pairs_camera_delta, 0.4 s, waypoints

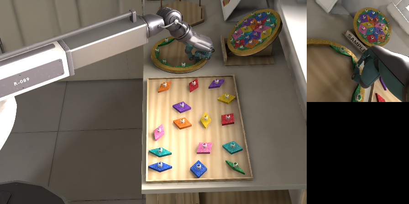R 167 -151 1819, 5 73 68, 99 -14 8, 0, tips 18 35 104, 19 60 104, 7 33 78, -8 29 71, -17 31 63. Camera 1154, -4 -73 -68

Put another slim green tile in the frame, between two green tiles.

position x=-1 y=-3 z=-3 grip=+8 thumb thumb_x=+0 thumb_y=-7 thumb_z=+1 index index_x=-1 index_y=+7 index_z=+1 middle middle_x=+0 middle_y=+1 middle_z=+5 ring ring_x=+0 ring_y=+1 ring_z=+3 little little_x=+0 little_y=+0 little_z=+4
